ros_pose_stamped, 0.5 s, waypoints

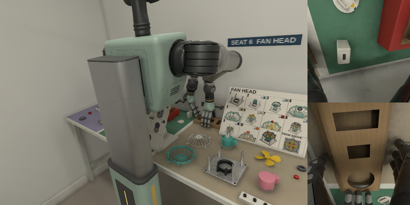R 583 -11 22, 2 1 -100, -100 -4 -2, 125, tips 0 -72 145, 23 71 147, 0 71 147, -23 71 147. L 593 184 54, 1 29 -96, 7 96 29, 126, tips 0 102 125, 23 -101 129, 0 -99 132, -23 -103 128. Base. Camera -481 -543 655, 66 65 -37, 66 -74 -12
right_pose: {position: {x: 0.5826, y: -0.0112, z: 0.0222}, orientation: {x: -0.722, y: 0.692, z: -0.007, w: 0.010}}
right_gripper: {position: 0.1253}
right_thumb: {thumb_x: 0.0000, thumb_y: -0.0723, thumb_z: 0.1450}
right_index: {index_x: 0.0230, index_y: 0.0709, index_z: 0.1467}
right_middle: {middle_x: 0.0000, middle_y: 0.0708, middle_z: 0.1466}
right_ring: {ring_x: -0.0230, ring_y: 0.0710, ring_z: 0.1466}
left_pose: {position: {x: 0.5928, y: 0.1844, z: 0.0540}, orientation: {x: 0.033, y: 0.989, z: 0.145, w: 0.001}}
left_gripper: {position: 0.1261}
left_thumb: {thumb_x: 0.0000, thumb_y: 0.1023, thumb_z: 0.1249}
left_index: {index_x: 0.0230, index_y: -0.1013, index_z: 0.1292}
left_middle: {middle_x: 0.0000, middle_y: -0.0991, middle_z: 0.1322}
left_ring: {ring_x: -0.0230, ring_y: -0.1035, ring_z: 0.1283}
base: {forward: 0.0000, left: 0.0000, turn_left: 0.000}

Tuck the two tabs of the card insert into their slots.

right_pose: {position: {x: 0.5828, y: -0.0112, z: 0.0223}, orientation: {x: -0.722, y: 0.692, z: -0.007, w: 0.010}}
right_gripper: {position: 0.0951}
right_thumb: {thumb_x: 0.0000, thumb_y: -0.0579, thumb_z: 0.1453}
right_index: {index_x: 0.0230, index_y: 0.0537, index_z: 0.1469}
right_middle: {middle_x: 0.0000, middle_y: 0.0530, middle_z: 0.1468}
right_ring: {ring_x: -0.0230, ring_y: 0.0533, ring_z: 0.1468}
left_pose: {position: {x: 0.5929, y: 0.1845, z: 0.0536}, orientation: {x: 0.033, y: 0.989, z: 0.146, w: 0.001}}
left_thumb: {thumb_x: 0.0000, thumb_y: 0.1028, thumb_z: 0.1246}
left_index: {index_x: 0.0230, index_y: -0.1028, index_z: 0.1275}
left_middle: {middle_x: 0.0000, middle_y: -0.1033, middle_z: 0.1269}
left_ring: {ring_x: -0.0230, ring_y: -0.1025, ring_z: 0.1285}
